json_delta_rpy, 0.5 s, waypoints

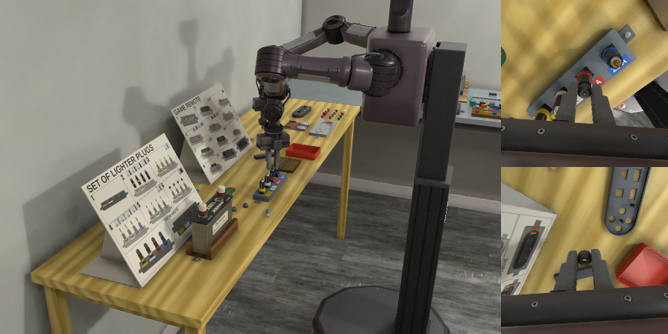R 586 -267 905, 0 -1 -100, -81 -58 0, 17. L 439 68 880, 0 0 -100, -75 -66 0, 17. Base. Camera -160 1788 1661, 34 -85 -40, -93 -37 1

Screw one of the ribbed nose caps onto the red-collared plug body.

{"right": {"position": {"x": 0.0, "y": -0.1, "z": 0.5}, "grip": 0.12}, "left": {"position": {"x": -0.2, "y": -0.4, "z": 0.0}, "rotation": {"roll": -0.2, "pitch": 0.3, "yaw": -62.8}, "grip": 0.11}, "base": {"forward": 0.1, "left": -0.2, "turn_left": 0.0}}
